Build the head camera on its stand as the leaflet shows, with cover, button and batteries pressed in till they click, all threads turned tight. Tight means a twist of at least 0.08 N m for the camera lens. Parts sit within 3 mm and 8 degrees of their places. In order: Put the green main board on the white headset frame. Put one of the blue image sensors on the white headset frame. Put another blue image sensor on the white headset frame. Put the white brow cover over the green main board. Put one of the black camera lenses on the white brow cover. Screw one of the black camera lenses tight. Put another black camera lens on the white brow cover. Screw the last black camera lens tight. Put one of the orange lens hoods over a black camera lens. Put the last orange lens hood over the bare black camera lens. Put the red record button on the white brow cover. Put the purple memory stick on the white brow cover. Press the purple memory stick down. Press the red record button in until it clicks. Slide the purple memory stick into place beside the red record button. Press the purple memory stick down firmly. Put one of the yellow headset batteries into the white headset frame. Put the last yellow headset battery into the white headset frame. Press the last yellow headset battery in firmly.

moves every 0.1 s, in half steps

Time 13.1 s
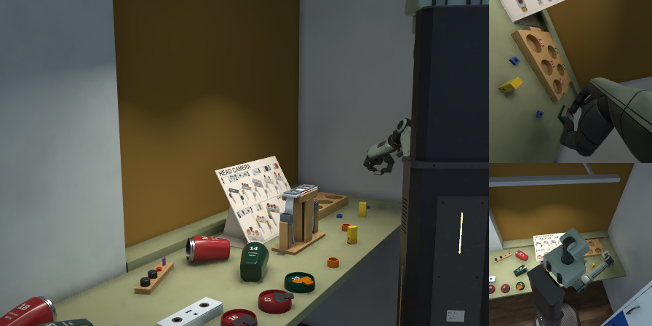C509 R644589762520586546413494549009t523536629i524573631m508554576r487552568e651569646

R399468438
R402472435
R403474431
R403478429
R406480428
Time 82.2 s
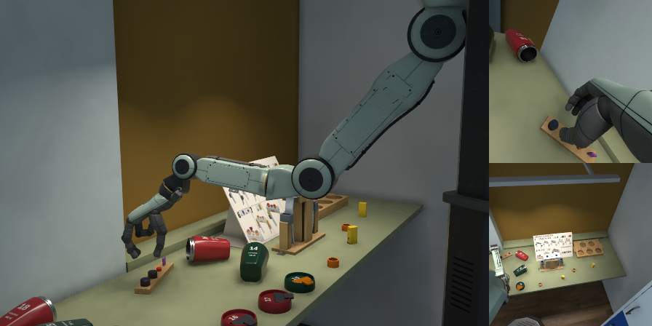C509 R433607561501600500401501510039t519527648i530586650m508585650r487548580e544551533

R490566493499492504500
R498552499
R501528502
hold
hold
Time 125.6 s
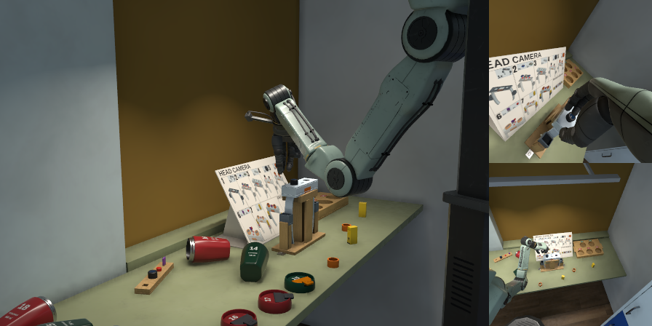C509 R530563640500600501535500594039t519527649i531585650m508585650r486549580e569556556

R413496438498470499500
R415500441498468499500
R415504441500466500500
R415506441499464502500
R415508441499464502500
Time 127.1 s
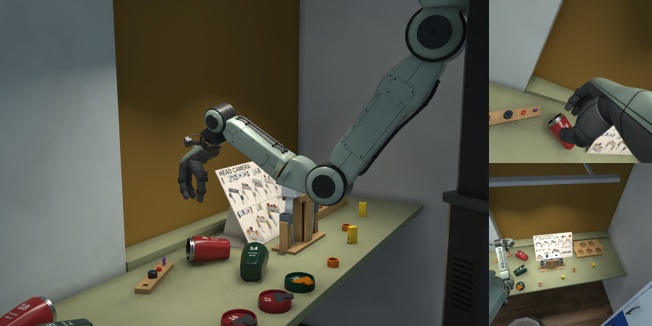C509 R461576592501600500438501579039t519527649i531585650m508585650r486549580e553556536

R423546447499464502500
R425552450499464502500
R430560453499466502500
R435568457499466502500
R442578461499468504500
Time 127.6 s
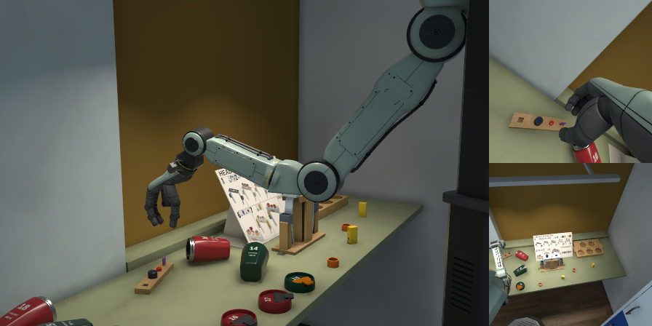C509 R442593578502600500416501554039t519527649i531585650m508585650r486549580e547553534

R451584468499470504500
R465588478499472502500
R477586485499474502500
R489574495499482504500
R498560499501488504500
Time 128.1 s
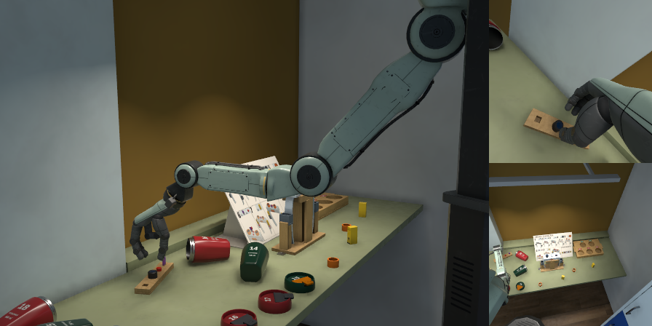C509 R434615573501600500406501533039t519527649i531585650m508585650r486549580e543550535

R501538502
R501516502
R501502502500500500500
hold
hold
R499504502
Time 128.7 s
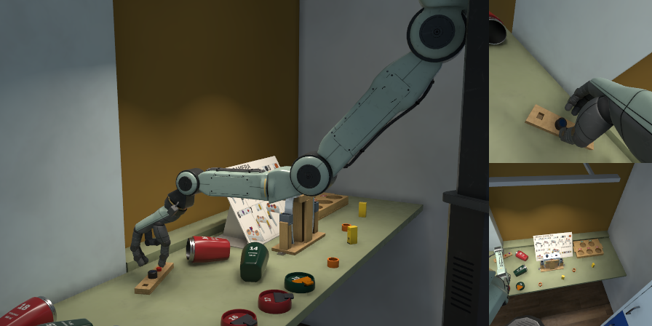C509 R434618573500600500405500532039t519527649i531585650m508585650r486549580e543550535

R500512500
R500518500
R500524500
R500522500
R500518500t500502500i500499500
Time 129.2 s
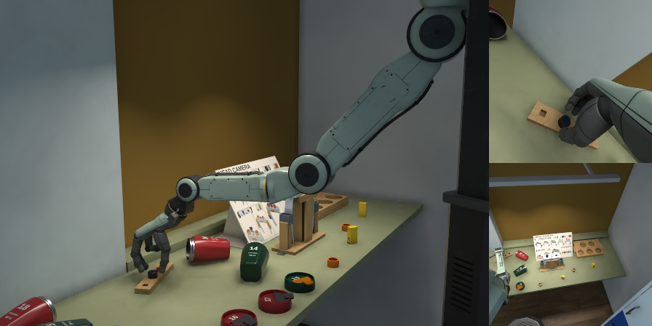C509 R434623573500600500405500532039t519527649i531585650m508585650r486549580e542549536

R500514500t500505500i500496500m500496500
R500510500t500506500i500495500m500495500
R502506501t500506500i500495500m500495500
R500502500t500505500i500495500m500495500
Rt500505500i500495500m500495500
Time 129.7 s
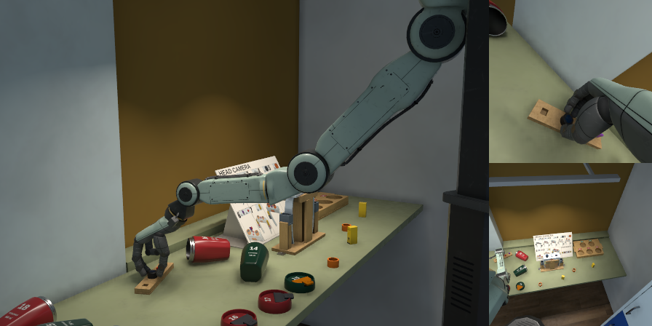C509 R434626573500600500405500532025t520534649i531579650m508579650r486549580e542548536

Rt500500499i500495500m500495500
Ri500497500m500495500
Rt500502499i500499499m500499499
R502498501t501509499i499498499m500499499r500500499
R502494501t501513498i499497499m500498499r500500496
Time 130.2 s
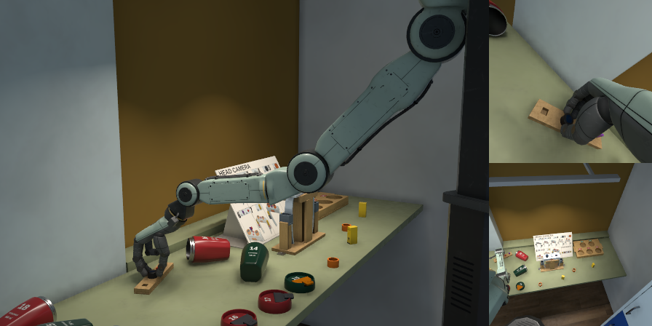C509 R434626573500600500405500532021t520535648i531575650m508575650r486549580e542548536

R500488500t501510498
R500484500i499495499r500500496
R500480500m499496498r500500497
R500478500r500500497
R500476500r500501497
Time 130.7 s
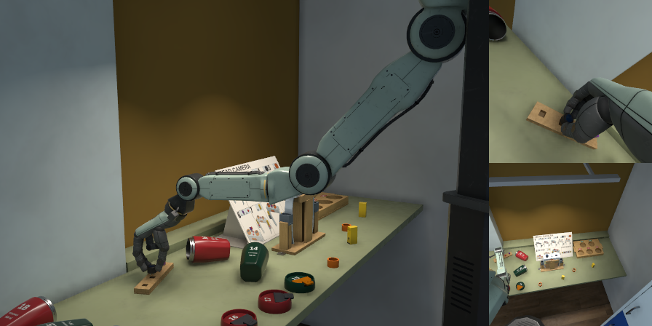C509 R434621573500600500405500532019t520537649i530576650m508575650r486549573e543549536

R500476500r500501497
R500484500r500501497
R500494500498500499500i500494498r500501497
Rt500509497m500496498r500501497
Rr500501498
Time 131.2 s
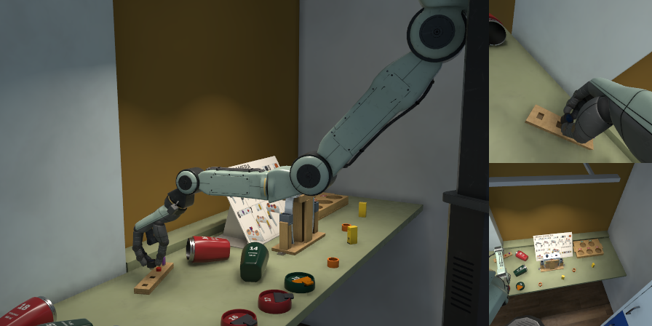C509 R434618573500600499405500532019t519537648i531575650m508575649r486551568e543549536

Rt501510498r500501499
R501480502m500496499
R503450503t502511498
R513424514t502511497
R524410527i498494498m500495498
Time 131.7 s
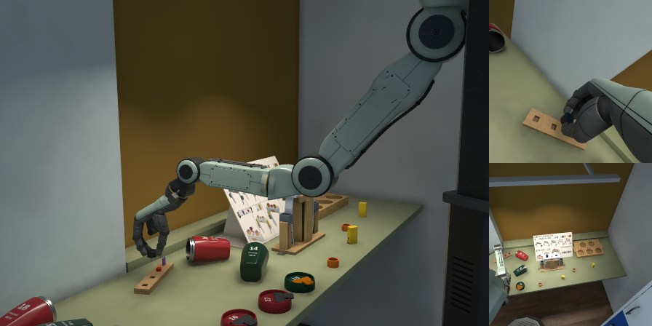C509 R435608575500600500405500532019t519537649i531575650m508575650r486551567e545551536

R534408541
R544416552
R553426563
R558436568
R563444572
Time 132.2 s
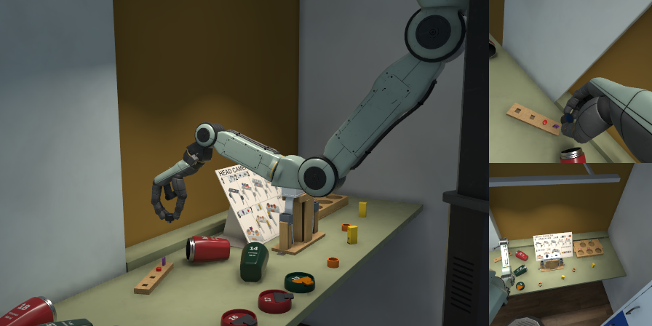C509 R446588587499600500405499532019t519537649i530576650m508575649r486551567e550552542

R567450573
R571456574
R575462575
R577466573501498498500
R578470572501494498500
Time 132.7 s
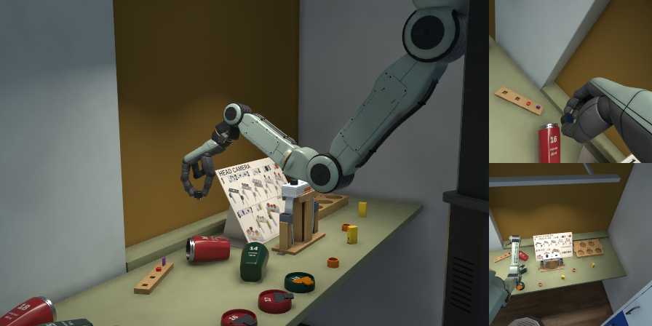C509 R467574609500600500405500531019t519537649i530576650m508575649r486551567e557552552

R578472572500490500500
R580476572498486499500
R582478571499484498500
R585480567501484498500
R586484565500484500500
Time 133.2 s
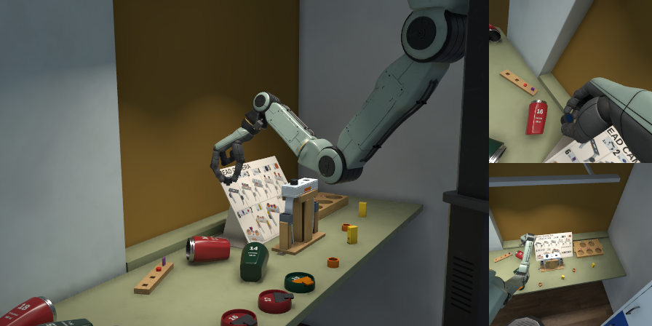C509 R487568626500600500402500520019t519537648i530576650m508575649r486551567e565549565

R586486565500484500500
R588488564501482498500
R590490563499482498500
R591492561498482499500
R592492559500482500500
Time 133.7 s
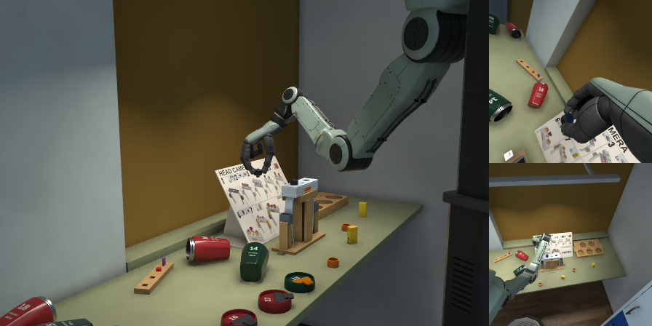C509 R515565646500600499400500501019t519537648i530576650m508575649r486551567e576542578

R592496557500484500500
R593498555501484498500
R595500554501484498500
R594502551500484500500
R589508546500486500500
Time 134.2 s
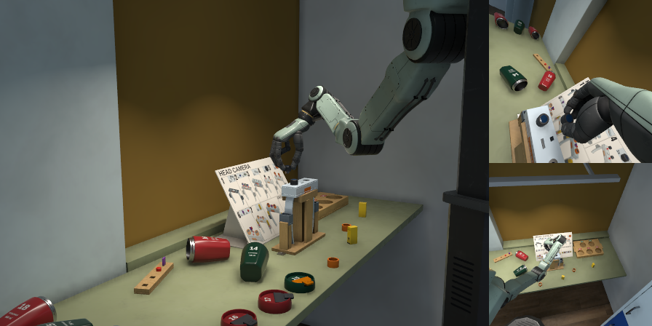C509 R541565661500600500401499485019t519537648i530576650m508575649r486551567e587533590

R582512542501488498500
R560520529501492498500
R537526517501494498500
R517524507
R505510504
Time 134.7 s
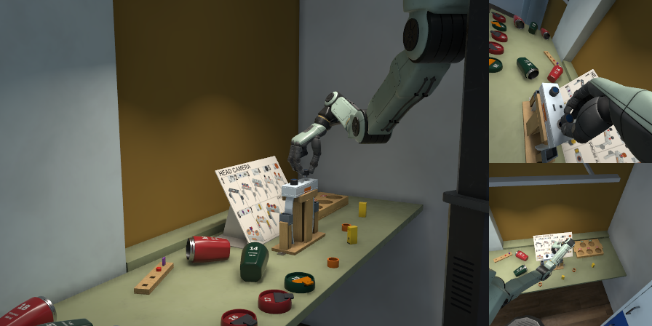C509 R555570668500600499403500478019t519537648i530576650m508575649r486551567e594526596

hold
hold
hold
R501506498
R501510498
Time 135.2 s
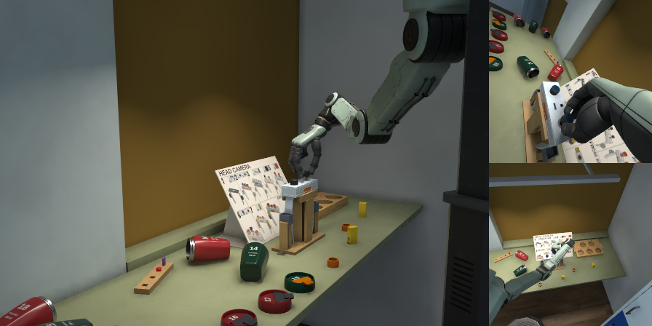C509 R555571668501600500402500478019t519537648i530576650m508575649r486551567e594527596

R501508498
R500506500
R500506500
R500504500
R500504500
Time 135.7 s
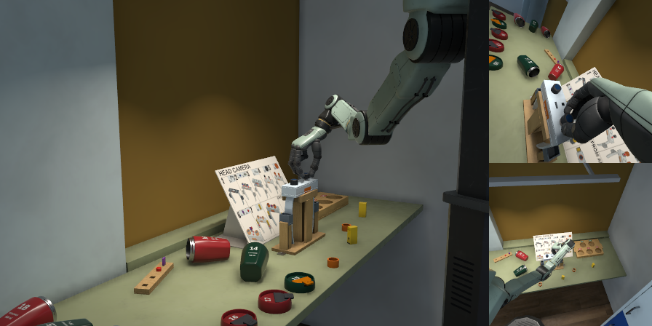C509 R555573668501600500402500478019t519537648i530575650m508575649r486551567e594527595

R500504500
hold
R498502499
hold
hold
R501502498t501508498i500496499m500498499
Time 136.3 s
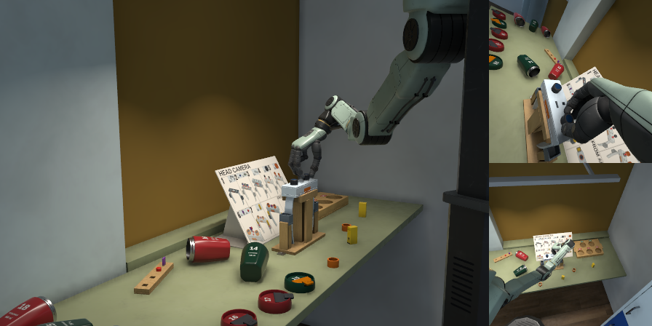C509 R555573668501600500402500478019t519537649i530575650m508574649r486551567e594527595

R500504500500502500500t501507498
R500504500500514500500
R499502498500528500500t502509498
R499502498500532500500
R501502498502534501500t503510498i499495499m500497499
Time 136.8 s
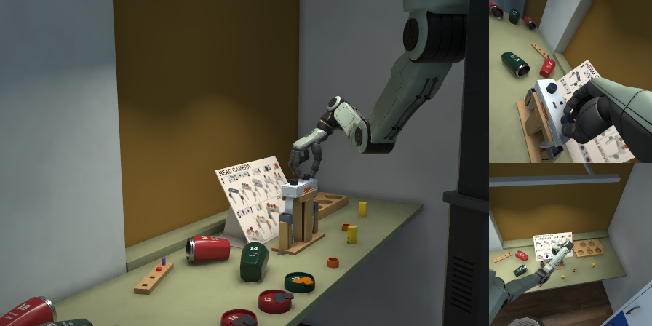C509 R555574668500600500400500498019t518537648i531575650m508575649r486551567e595533591

R501502498502534501500m500496499
R499502498500536500500
R499502498500554500500
R501502498500572500500
R501502498500578500500
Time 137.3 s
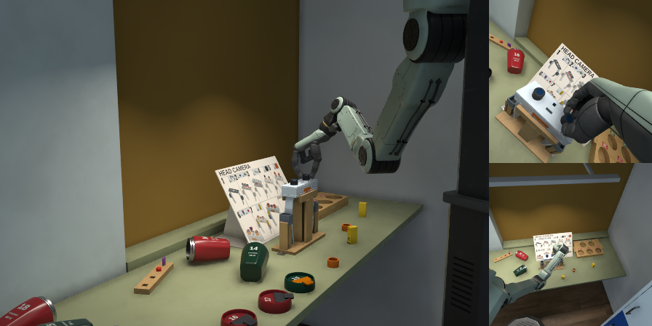C509 R556574668500600500412500547019t519537649i531575650m508575649r486551567e595546580

R499502498500580500500
R499502498500580500500
R498502499501578498500
R498502499501578498500
R499502498501578498500
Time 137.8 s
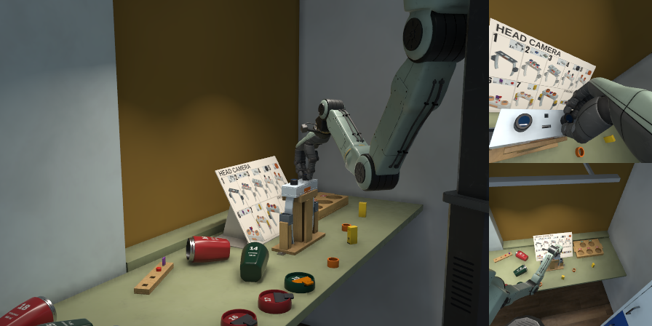C509 R555574668500600499460500592019t519537649i531575650m508575649r486551567e590555567

R498502499501578498500
R498502499501578498500
R498502499501578498500
R498502499501578498500
R498502499501580498500
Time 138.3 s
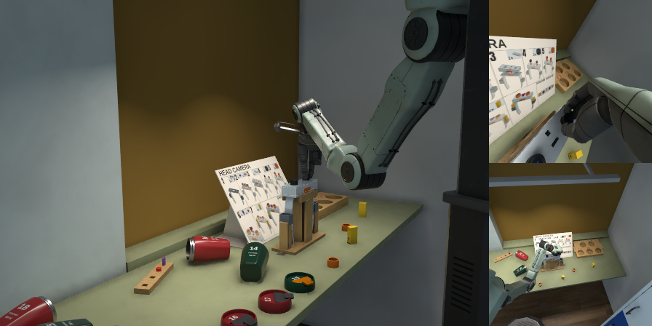C509 R555574667499600500532500595019t519537649i531575650m508575649r486551567e580554566

R498502499499582498500
R500502500499584498500m500497499
R500502500499582498500t501504499i499498499m500499499
R500502500499576498500t499500500i500501500m500501500
R500500500499566498500t500499500
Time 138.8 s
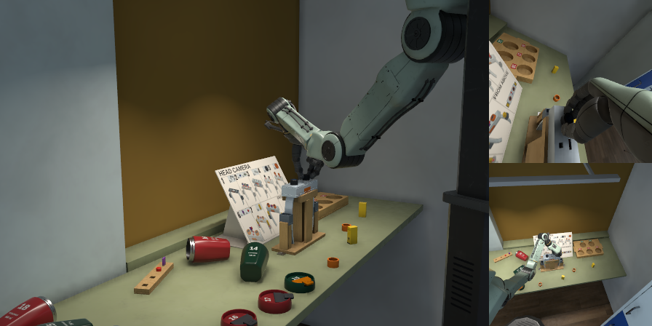C509 R555574667500600500592500540021t518536649i531576650m508576649r486551567e569541576

R500500500500516500500t500499500i500501500m500501500
R499500502500458500500t501499500i500501500m500501500
R502500499500428500500t501498500i500502500m500502500
R502498499500420500500t500496500i500503500m500504500
R502498499500418500500t500497500m500503500r500500501
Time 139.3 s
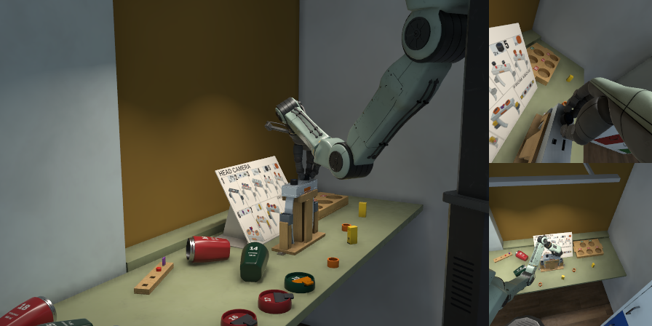C509 R555574667500600499564500577028t519532649i531579650m508579649r486551567e573547571

R502500501500420500500r500498504
R499500502501420502500r500499506
R499500502501420502500r500499506
R502498501501420502500r500499506
R502500501499420502500r500499505
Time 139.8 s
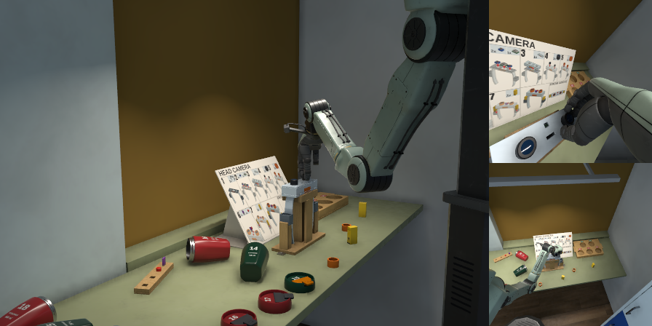C509 R555574667501600500493500600029t519532649i531580650m508580649r486549576e585555565

R502498501499422502500t501500500r500499504
R502500501499422502500
R501500502499422502500
R499498502499422502500r500500501
R499498502499422502500
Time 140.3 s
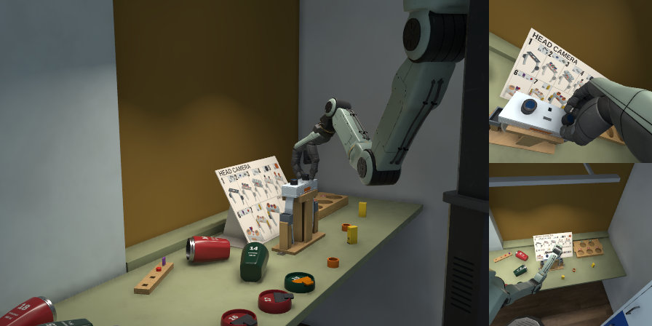C509 R555574667501600500433501574029t520532649i531580650m508580649r486548579e593552572

R501498502499420502500
R501498502499420502500
R499498502499424502500
R500498500498428501500
R500498500498432501500t500501500i500499500
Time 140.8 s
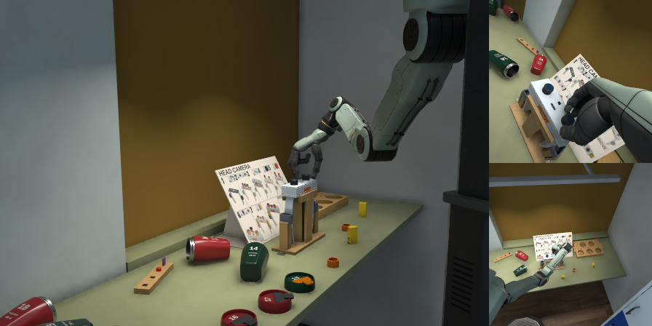C509 R555574668500600500400500503029t520532649i531580650m508580649r486549580e595538587

R500498500499440502500t500505500i500496500m500497500
R500498500500450500500t500506500i500495500m500496500
R498498499500456500500t500505500i500495500m500496500
R498498499500458500500t499500500i500495500m500496500
R498498499500464500500i500495500m500496500
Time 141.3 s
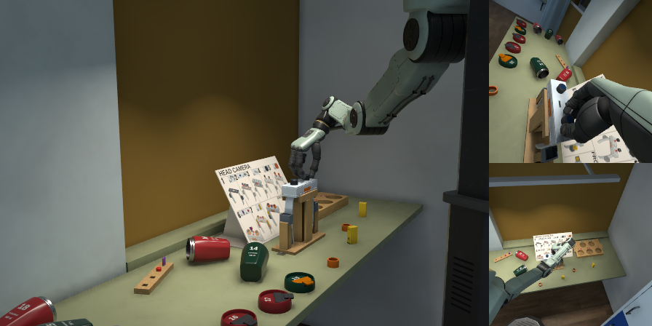C509 R555574668500600500409500459021t520534649i531574650m508575650r486549580e593520599

R500498500500480500500t500504499i499499500m500500499
Rt500510498i499499499m500500499r500500498
Rt501513497i499498499m500498499r500500496
Rt500509498
Ri499496499r500500496
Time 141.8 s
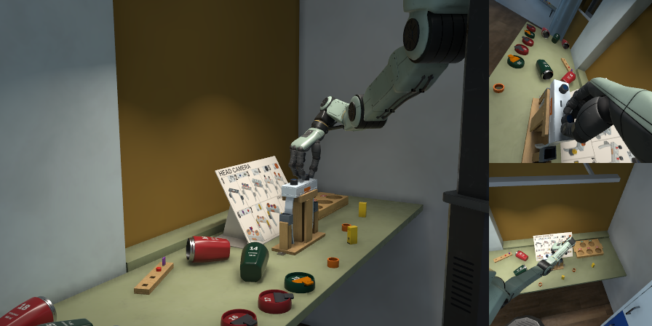C509 R555574668500600500411500454019t520537649i531574650m508576650r486549576e592516601

R498500501501504498500r500500497
R498500501501522498500r500500497
R500500500500538500500r500501497
R502502499499542502500t500509497i499495498m500496498r500501497
R500500500500544500500t501510497r500501497
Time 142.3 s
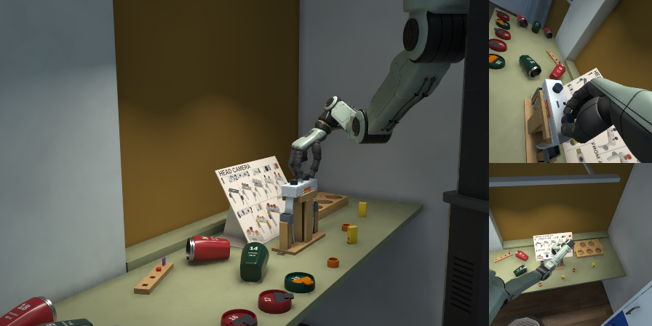C509 R555574668500600500402500479019t519537649i531574650m508576649r486550571e594526596

R500500500500550500500t501511497m499495498r500501497
R500500500500560500500
R501500498500566500500r500501498
R499500498502572501500r500501499
R498500499502576501500
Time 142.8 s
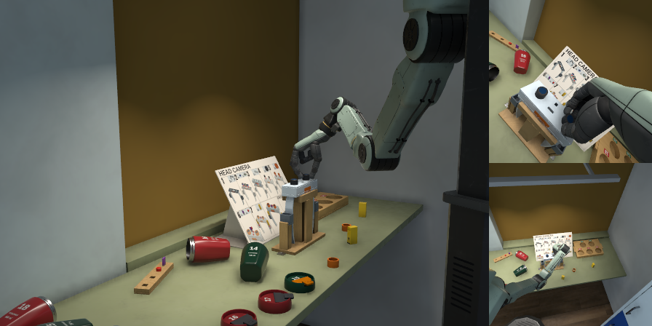C509 R555574668500600500408500540019t519537649i530574650m507575649r486551568e595544582

R498500499500578500500
R501500498500580500500
R501500498501578498500
R498500499501576498500
R498500499500576500500
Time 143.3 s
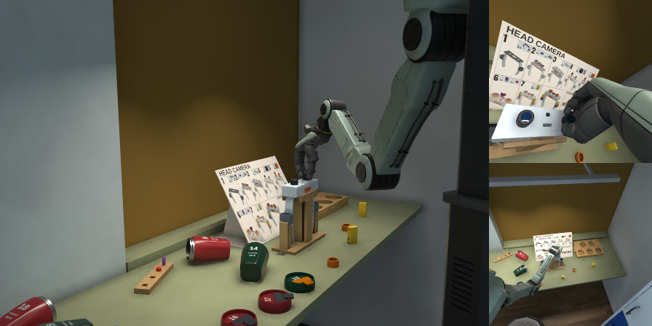C509 R555574668499600500460500591019t519537649i530574650m507575649r486551568e591555568

R498500499500576500500
R498500499499576498500
R498500499499576498500
R498500499499578498500
R498500499499578498500
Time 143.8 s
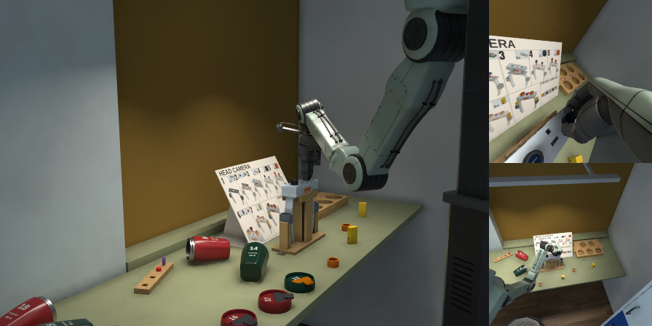C509 R555574668499600500531500595019t519537649i530574650m507575649r486551568e582555565

R498500499499578498500
R499500498499580498500
R499500498499580498500t502508498i500496499m500496499
R498500499497578497500t501503500i500498500m500498500
R498502499496574499500t500499500i499500500m500501500
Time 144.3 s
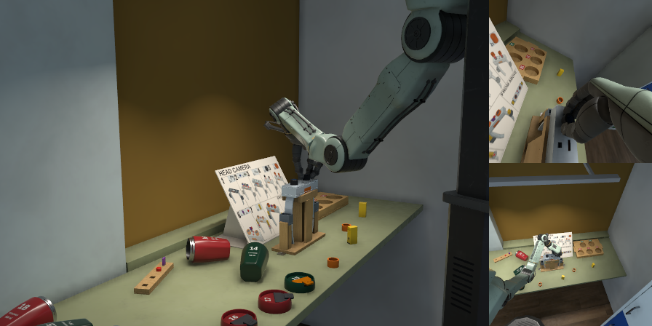C509 R555574668499600501587500548020t520536649i531574650m508576650r486551568e570543574

R499500498498556499500i499501500
R499500498499500498500t500499500
R501500498498448499500t500499500i500501500m500501500
R501500496500428500500t500497500i500502500m500503500
R503500497500422500500t500497500i500503500
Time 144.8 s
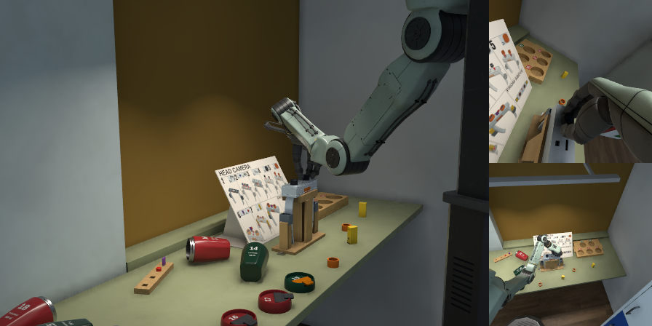C509 R555574667500600500573500568026t519534649i530578650m508579650r486551568e571545573

R502500501500418500500i500502499m500501500
R501500502500420500500
R500500500499422502500r500499504
R500500500499422502500r500499506
R502500501501422502500m501501500r500499506
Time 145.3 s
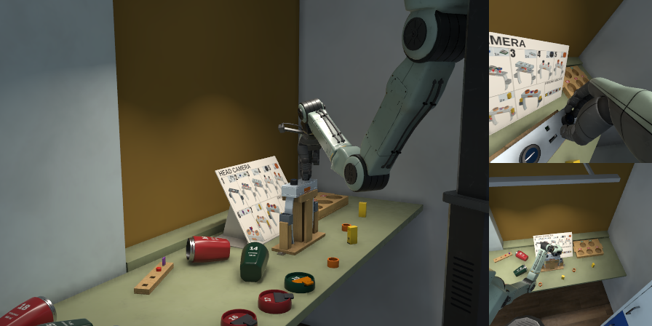C509 R555574667501600499514500599028t519532649i530579649m508579650r486550571e583555565

R502500501501422502500r500499506
R501500502499424502500r500499506
R501500502499426502500r500499504
R501500502499426502500r500499502
R502500501499424502500
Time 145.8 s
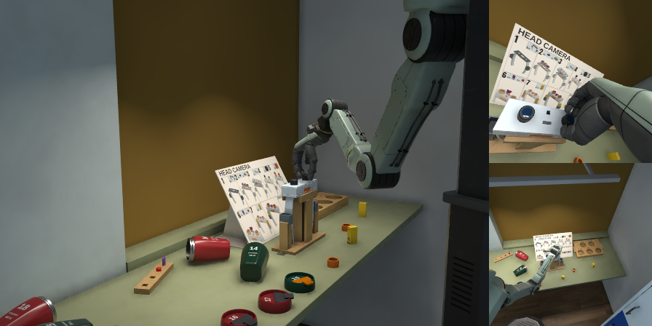C509 R555574668501600501439500579028t519532649i530580649m508580650r487548579e591554569

R502500501498422501500
R501500502498420501500
R501498502498418501500
R499498502499422502500
R500498500499428502500
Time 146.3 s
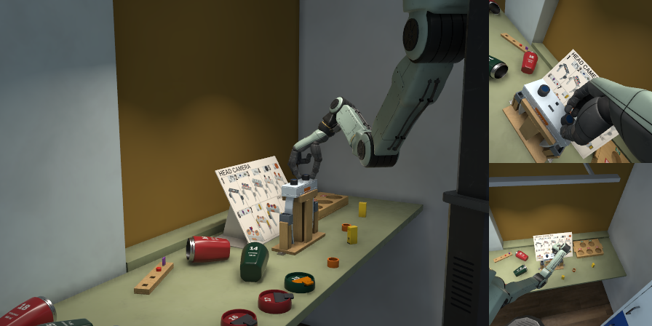C509 R555574668500600501401500516028t519532649i530580649m508580650r487548579e595542584

R501498498498432499500t500501500i500501500
R500498500498442499500t500505500i500498500m500496500
R498498499500452500500t500506500i500497500
R498498499500456500500t500502500m500495500
R499498502500456500500t500499499i500497500m500495500
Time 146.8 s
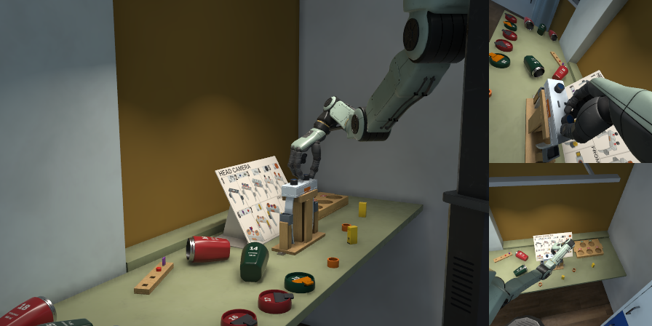C509 R555574668500600500406500466023t520535649i530577649m508576650r487548579e593525597

R498500501500462500500i500497500m500495500
R498500499500480500500i500497501m500501500
R500498500t499500500i500497501
Ri500495500
Ri500498499m500499500
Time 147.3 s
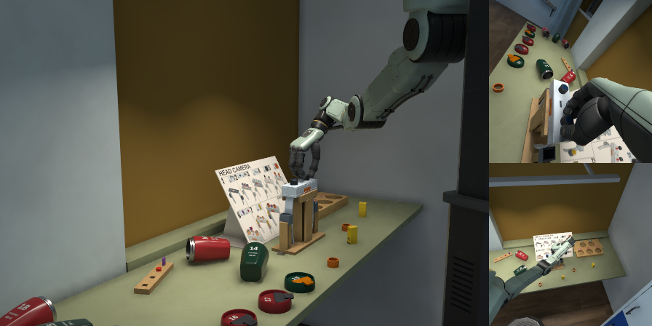C509 R555574668500600500411500453023t520532649i531573651m509576650r487548579e591516601

R500500500500506500500t500505499i500497499m500497499r500500499
R500500500500522500500r500500497
R502500501500536500500t501506499m500498499r500500496
R502500499500542500500t501506499i499497499m499498500
R501500498500544500500t501507499i499496499r500500497
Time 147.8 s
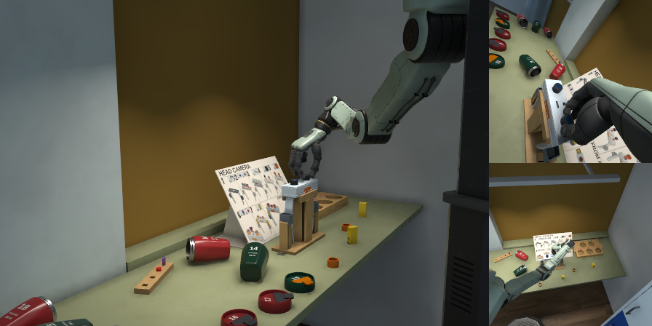C509 R555574668500600500403500475020t519534649i531573650m508574649r487548575e594527596

R498502499500550500500i499495499m500497499r500500497
R498502499500560500500t502509498i499495498m500496498r500501497
R500500500500566500500t502510497i499495498r500501497
R501502498500572500500i499495498r500501497
R499502498500576500500t502510498r500501497
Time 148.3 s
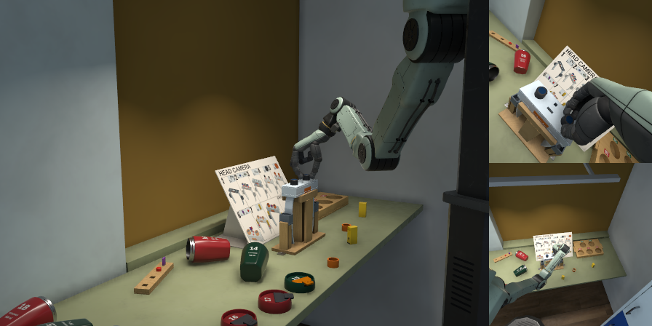C509 R555574668500600500408500540019t519534648i531572650m508573649r487550570e595544582

R499500498500578500500
R501500498500580500500r500501498
R499502498501578498500
R498502499501576498500
R498502499501576498500
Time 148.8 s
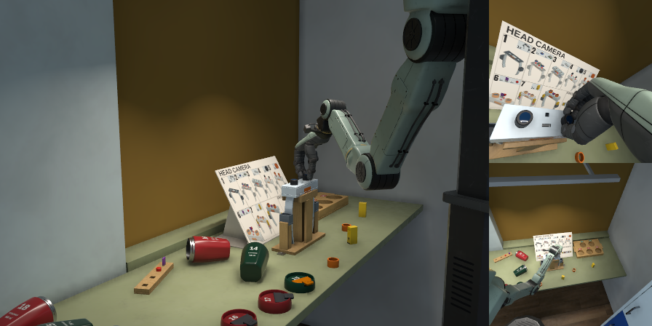C509 R555574668499600500460500592019t519535648i531573650m508573649r486551568e591555568

R499502498501576498500
R499502498501576498500
R499502498501576498500
R496502499499578498500
R496502499499578498500
